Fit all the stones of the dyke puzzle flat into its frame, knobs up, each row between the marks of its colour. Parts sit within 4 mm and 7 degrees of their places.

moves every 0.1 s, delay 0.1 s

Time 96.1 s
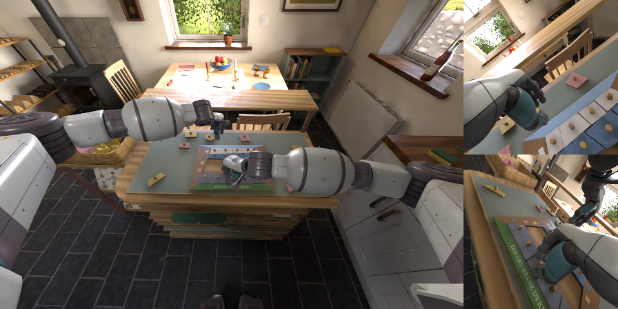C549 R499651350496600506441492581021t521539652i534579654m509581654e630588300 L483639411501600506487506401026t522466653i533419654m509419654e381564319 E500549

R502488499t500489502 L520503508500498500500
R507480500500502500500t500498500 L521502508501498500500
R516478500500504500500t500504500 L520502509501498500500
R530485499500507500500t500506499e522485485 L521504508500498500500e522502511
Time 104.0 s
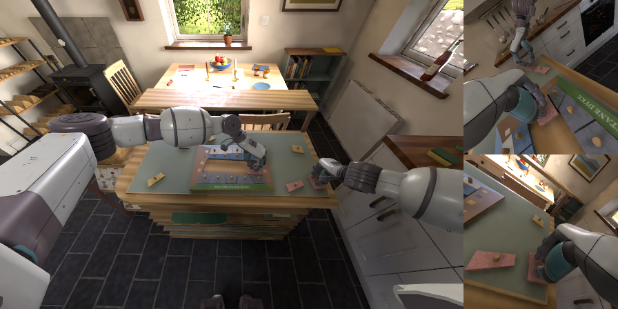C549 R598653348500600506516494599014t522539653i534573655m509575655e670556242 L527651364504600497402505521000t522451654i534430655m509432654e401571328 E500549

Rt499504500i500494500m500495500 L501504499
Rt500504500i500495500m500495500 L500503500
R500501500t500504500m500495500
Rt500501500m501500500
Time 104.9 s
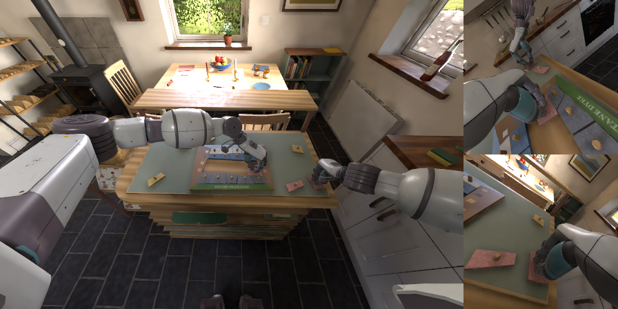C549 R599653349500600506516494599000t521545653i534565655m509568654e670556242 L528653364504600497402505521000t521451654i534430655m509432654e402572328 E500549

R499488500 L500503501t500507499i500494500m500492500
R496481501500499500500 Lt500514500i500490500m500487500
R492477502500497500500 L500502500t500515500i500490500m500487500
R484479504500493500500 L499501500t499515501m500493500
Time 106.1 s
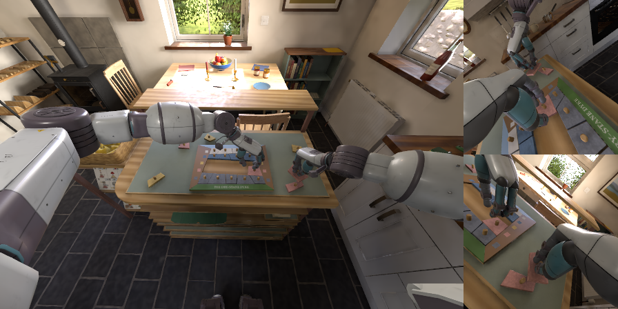C549 R572641353498600506476493597000t521545653i534564655m509568655e667558252 L519645363504600498400504509027t522466653i534419654m509418654e393564326 E500549

R463500506500485500500 L439499494500477499500
R465500506500484501500 L436500492500476500500
R465500506500484501500 L437501491500476500500
R465500507500485501500t501506498m499497498 L437500493500475500500e450492452
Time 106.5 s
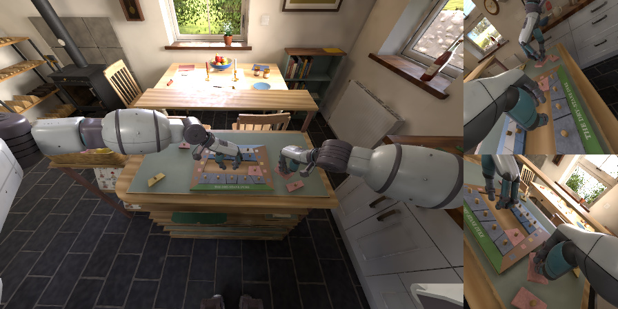C549 R557642356497600506455493589000t521546653i534564655m509568655e664563261 L494645361504600501403504476026t522465653i534419654m509418654e370559312 E500549

R465500506500485500500 L437500493500475500500e454494450
R465500507500485500500e486504529 L437500493500476500500e458497447
R465501506500484500500t500504499m500498499 L437501493500476500500e462499445
R464499507500484501500 L437500494500476500500e466498445
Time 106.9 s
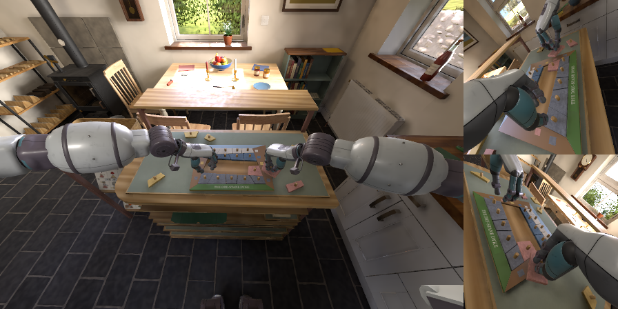C549 R542641358496600506437493577000t522546653i534564655m508567654e658566273 L467645358504600503418505443026t522465653i534419654m509418654e350557290 E500549

R465501506500485500500 L437501493500475500500e471497446
R465501506500485500500 L437501493500475500500e474495447
R465499507500484500500 L437499494500476500500
R464501506499484501500 L437501493500476500500
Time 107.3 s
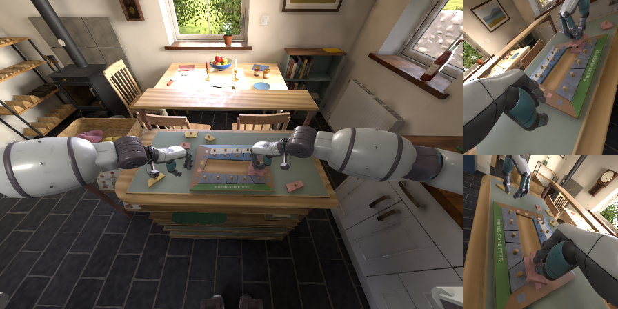C549 R527641361495600505421493561000t521546653i534563655m509567654e651568285 L440644355504600505443506418026t522465653i534419654m509418654e337555267 E500549

R465500507500485501500 L438500495500476501500
R468504506500487500500 L443502495500478501500
R473507505500488500500t501505499 L452504495500481500500
R481509503500492500500t501506498i499496498m500497499e484502516 L466508497500486500500
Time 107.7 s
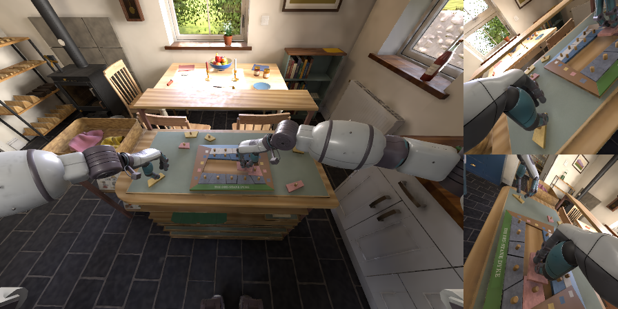C549 R513642363494600503410493543000t521546653i534563655m509567654e641569297 L415645353502600506473506404026t522465653i534419654m509418654e331551248 E500549

R490509502500495500500t500505499i499497499m500498500 L480511498500492501500
R496507502 L491509499500496501500
R498505500500499501500i499497499m500497499 L497505499
hold
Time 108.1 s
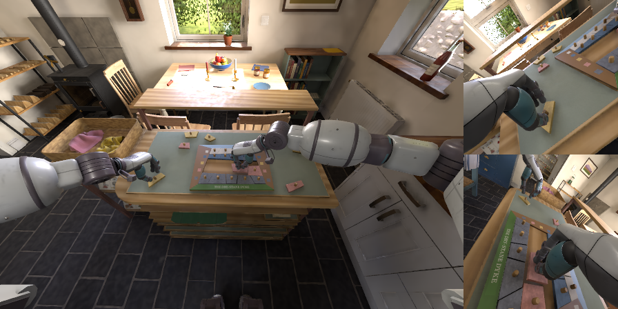C549 R509646364494600503407493537000t521546653i534564655m509568655e636570302 L407649352501600506484506401026t522465653i534419654m509418654e330551243 E500549

hold
hold
hold
hold
R500502500500498499500 L500506500t500497500i500503500m500502500
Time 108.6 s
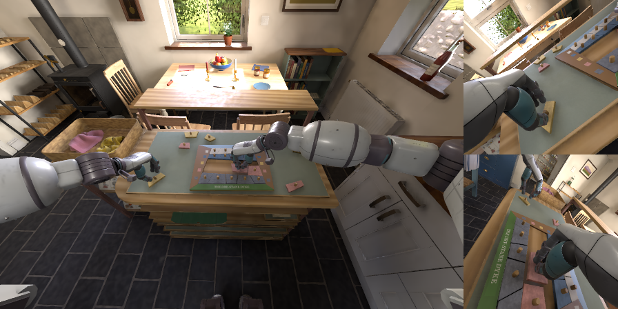C549 R509646364493600503407492537000t521546653i534563655m509567655e636571302 L407649352501600506484506401026t522465653i534419654m509418654e330551243 E500549

R500505499500497499500 L500511499t500495500i500505500m500504500
R500508500 L499514499
R500509500 L499513500t500496500i500505500m500504500
R501507498 L499509501t500496500i500505500m500504500
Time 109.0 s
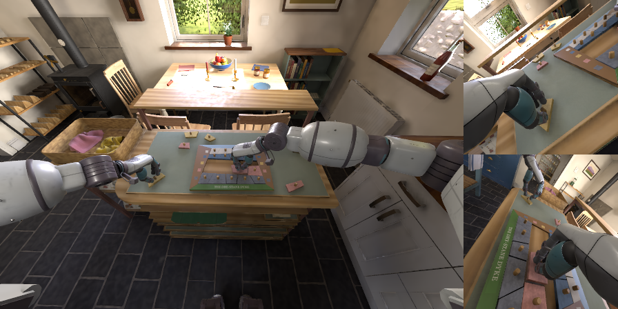C549 R509648364494600503406493534000t521546653i534563655m509567655e636571303 L406653352501600506484506401018t522461653i534424655m509422654e330552244 E500549

R502505497 L500505500t500496500i500505500m500504500
R502504498 L500502500t500496500i500505500m500504500
R501505499 Lt500496500i500505500m500504500
Lt500496500i500505500m500504501
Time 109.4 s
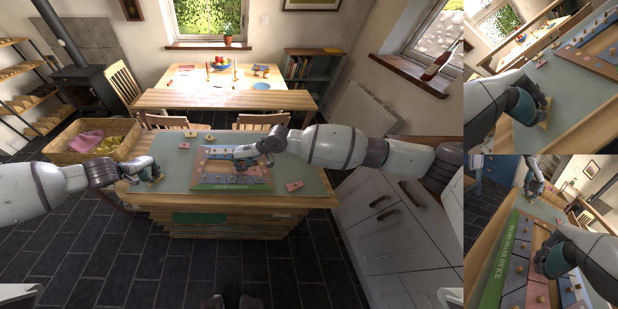C549 R509651363494600503406493534000t521546653i534563655m509567655e636573302 L406655352501600506484506401008t522457653i534430655m509427654e330553245 E500549

R499502500 Lt500495500i500502500m500504501
Lt500495500i499500500m500505500
Lt500499499i499501499m500501499
Rt501506498m500497498 Lt500497499i499504499m500502499
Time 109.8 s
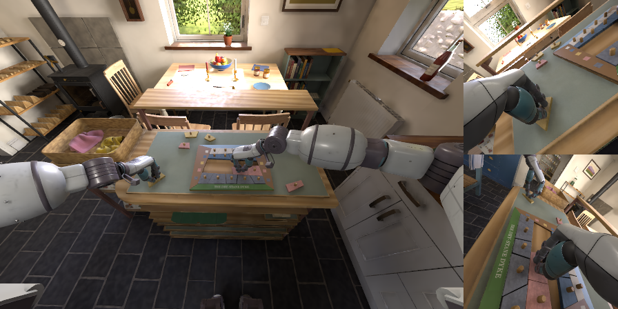C549 R509651363494600503406493534000t521546653i534563655m509567654e636573302 L406655352501600506484506401002t522453654i534431655m509430655e330553245 E500549

Rm500496498 Lt500494498i499506499m499503498
Rt501505499i500498499m500497499 L500500500
Rt500502500i500499500m500499500 L500495500t500493498m500504498
R500502500t500499500i500501500m500501500 L501489500i499504498
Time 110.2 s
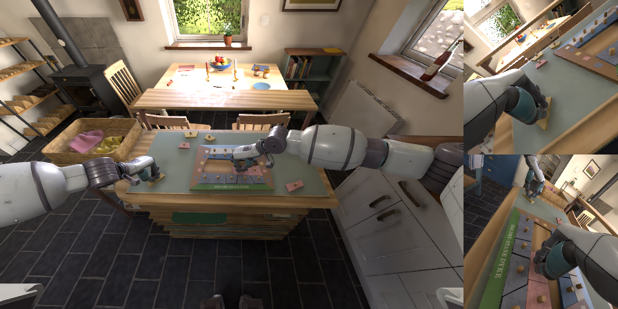C549 R509651363494600503406493534000t521546653i534563655m509567654e636573302 L406655352501600506484506401000t521453653i534434655m509431654e330553245 E500549

L505481501500501500500
Rt500499500i499501500m500501500 L510478502500502500500
Rt500499500i501506501m500502500 L520478505500504500500
R500500500t500497500i500505500m500504500 L531482507500506500500e504500519
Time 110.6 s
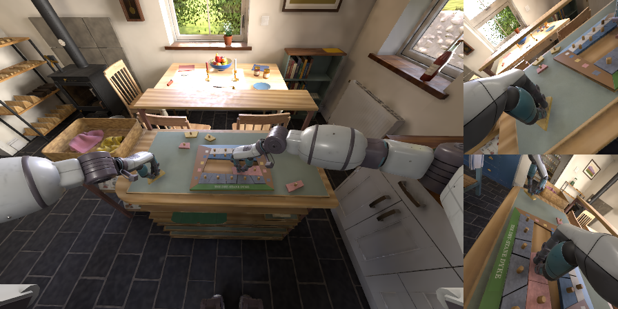C549 R509651363494600503406493534001t521544653i533562655m509568654e636573302 L409647353501600506482506402000t521453653i534434655m509431654e330551244 E500549

R501494500t501493500i501509498m500508500 L539490509500508500500
R501487501t501488500i501521499m500512500 L544496510500509500500
R503480500500503500500i500520499m500511500 L546500509499509500500
R507480498499506500500t500495500i500512500m500506500 L546500508500509500500
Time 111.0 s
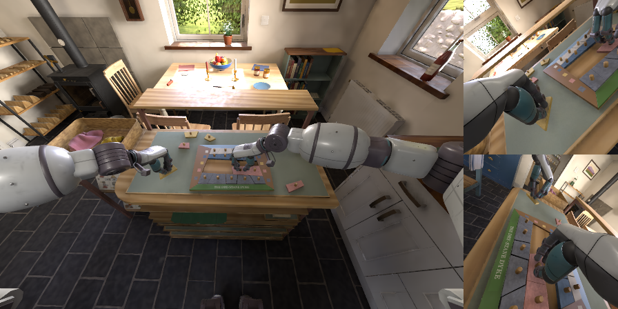C549 R510647363494600503406493535021t521536653i534575654m509578654e636572301 L426643356502600506471506404000t521453653i534434655m509431654e332553254 E500549

R515486495500512500500t500501500m500501500 L546500508500509500500
R523495492500518500500 L546500508500509500500e517509538
R528501489500524500500i500499500 L547500509500509500500e519508539
R532500490500527500500 L547499510501509500500e520508537
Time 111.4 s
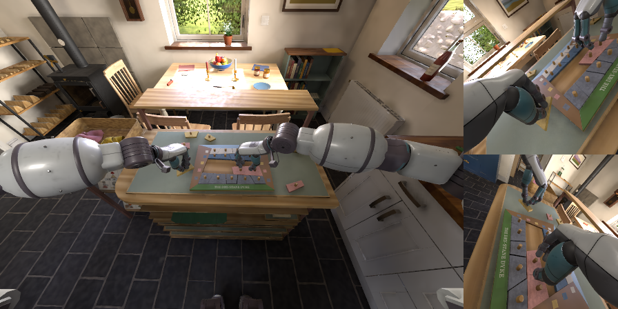C549 R517643360495600504415494553027t521534653i534582654m509582654e642570296 L446643359502600505459505409000t521453653i534434655m509431654e339558270 E500549

R533500489500528500500 L546500509500509500500
R533500489501528500500 L545500509500509500500
R533501489501528500500 L545501509500509500500
R533500489501528500500e513503477 L546500509500510499500e526506536
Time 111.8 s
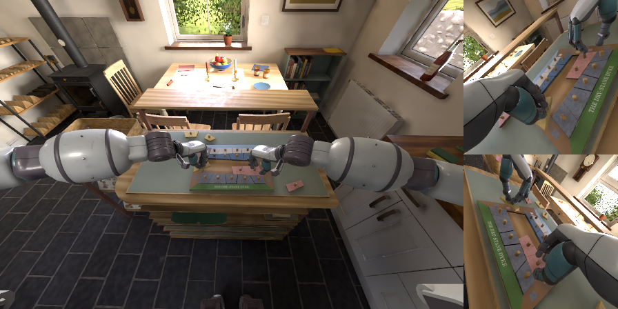C549 R531643356496600505443493582026t521535653i533582654m509581654e651573283 L465643364503600505447505415000t521453653i534434655m509431654e348562285 E500549

R533500489500528499500 L546500509500509499500e528504535
R533500489500528499500 L546500510500509500500e530504534
R533499489500528499500 L546499510501509500500e531504533
R533501488500528499500 L546500509501509500500e532503532
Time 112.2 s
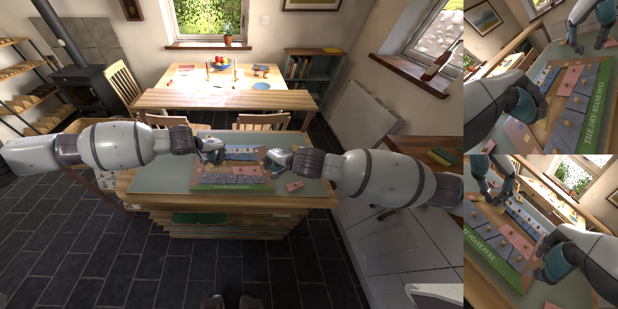C549 R545643352498600507480493598026t521535653i533582654m509581654e656574274 L485643368503600504436505423000t521453653i534434655m509431654e359564300 E500549

R533501488500528499500 L546501509500509500500
R533499490500528499500 L546499510500509499500
R532501489499528499500 L546501509500509499500
R532502489499528499500 L545501509500509500500e536499527
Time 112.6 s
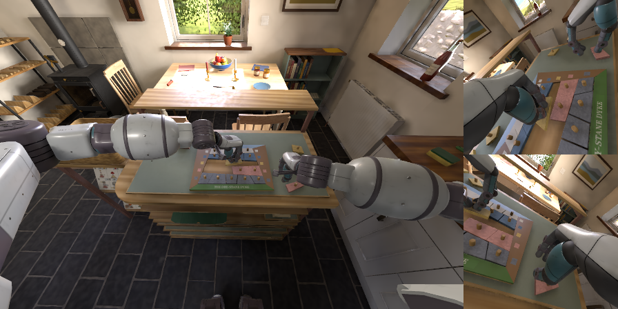C549 R559642347500600507521493598026t521535653i533582654m509581654e658575268 L504643371504600503427505432000t521453653i534434655m509431654e373565313 E500549

R529505490500525499500 L541503509501508500500e535498524
R526508492500521499500 L535506507501507500500
R518510494499515499500 L525510504500505499500
R510510496499509499500 L514509503500503499500
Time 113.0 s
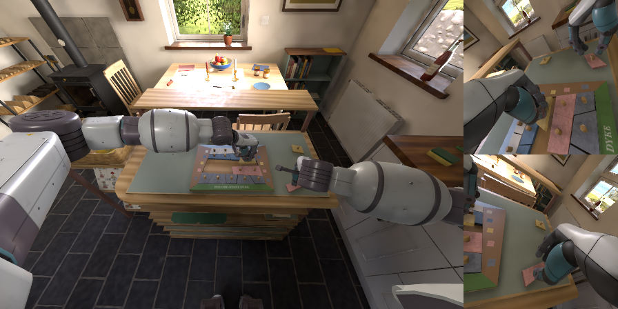C549 R571645344502600507552493585026t521535653i533582654m509581654e658576265 L521645374504600503419505441000t521453653i534434655m509431654e388565323 E500549

R503508497499504499500 L505507502
R501504499499502499500 L502503500
hold
hold
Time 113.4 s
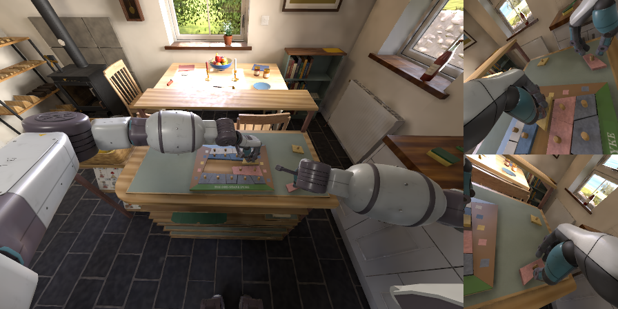C549 R573647343503600505557494582026t521535653i533582654m509581654e658578265 L524647375505600503418506442000t521453653i534434655m509431654e392567325 E500549

hold
hold
hold
R500505499t500504500i500498500m500497500 L499502499506499499500
R501511499t500505500i500496500m500495500 L499504497511497497500
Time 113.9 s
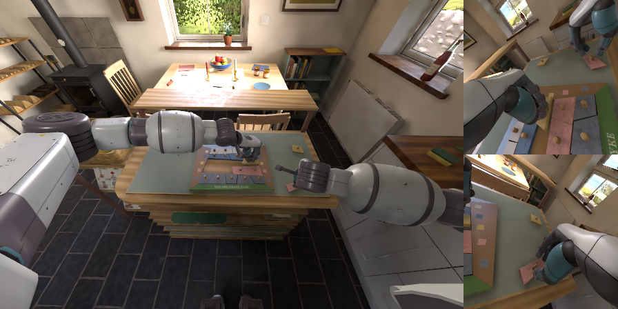C549 R572647343503600505557494582026t521535653i533582654m509581654e658578265 L524648375505600503419506442000t521453653i534434655m509431654e392567325 E500549

R501514499t500505500 L499506496510498497500
R500512500t500505500i500496500m500495500 L499504497507499498500
R500509500t500504500i500496500m500495500 L499502499
R500507500t500504500i500496500m500495500e499500502 L499504498
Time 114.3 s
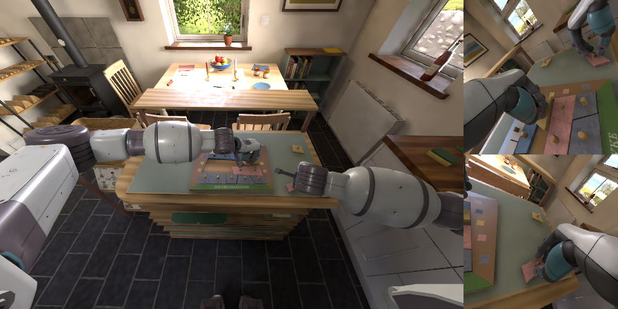C549 R573652343503600505557494582016t522540653i533578654m509576654e658580265 L523649375508598516420516442000t521453653i534434655m509431654e389575321 E500549

Rt500504500i500496500m500495500 L499502498
Rt500505500i500496500m500495500
Rt500505500i500496500m500495500 L500503499498500501500
Rt500505500i500495500m500495500 L501504501495500502500
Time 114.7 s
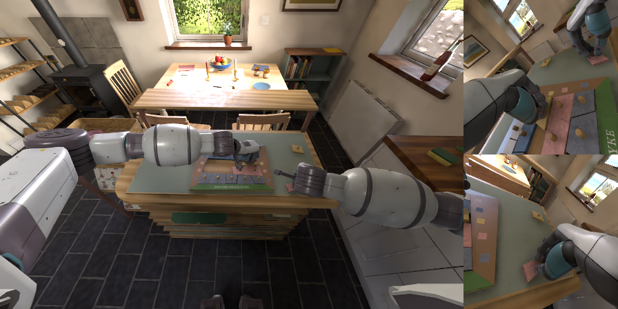C549 R573653343503600505557494582006t522545654i534573654m509570655e657580265 L523650374508598517421516441000t521453653i534434655m509431654e388576320 E500549

Rt500500499i500495500m500500499 L502505504493500503500e511484512
Rt500502499i500499500m500499499 L503505506492500504500e514482513
Rt500506498m500497499 L503505505493500503500
Rt500509498i499499499m500496499 L503503503495500502500
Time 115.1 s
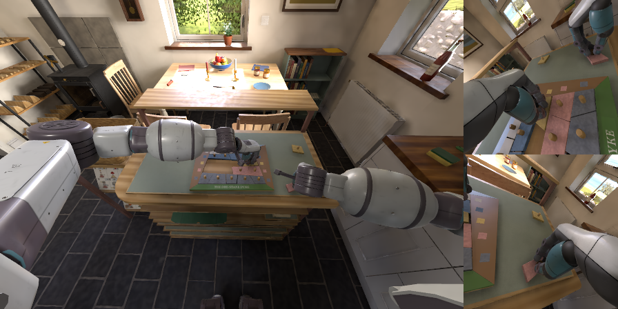C549 R573653343503600505557494582002t522546653i534569655m509568654e657580265 L523652374504600508420508440000t521453653i534434654m509431654e392571324 E500549

R500501500t500506499m500497499 L501503501497500501500
R500501500
hold
Rt500506498i499497499m499496498
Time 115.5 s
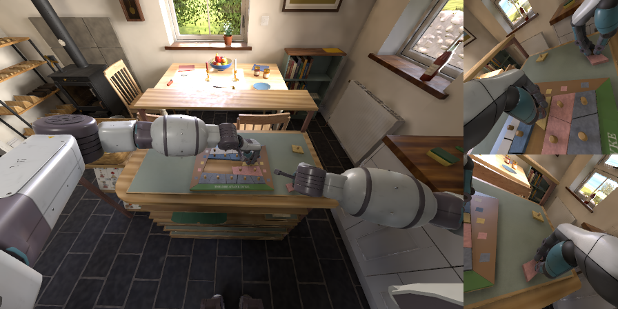C549 R573654343503600505557494582000t522548653i533570655m509568655e657580266 L524653375502600503420504440000t521452653i534434654m509431654e394570326 E500549

hold
hold
R500495501 L500502500t501496498i500502499m499502499
R500489501m500497499 L501503500t500503499i500495500m500497499
R497481501500497500500t500505499m500498500 Lt500510500i501488500m500490500
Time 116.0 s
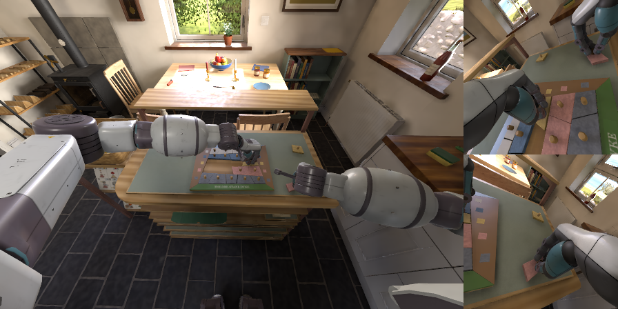C549 R573652343503600505557494582000t522548653i533570655m508567654e657580266 L524653375502600503420503440000t521453653i534434654m509431654e394570326 E500549

R492477502500493500500t500504499i500497499 L500502499t500512501i501486501m500488501
R484476505500487500500 L500501499t501513501i500489500m500490501
R476480506500481500500 L499500500t500512501m500496500
R469489507500476500500 L499494500t500509501i499498500
